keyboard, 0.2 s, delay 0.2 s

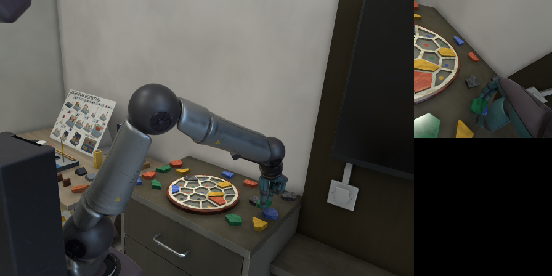R 215 492 857, 0 100 -2, 40 2 92, 35, tips 15 21 124, 23 71 125, 6 71 125, -10 41 57, -22 41 51. Base. Camera 548, 2 32 95, 100 -6 0

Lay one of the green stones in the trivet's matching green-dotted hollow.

> d2 w51 k1 e8 l1 x14
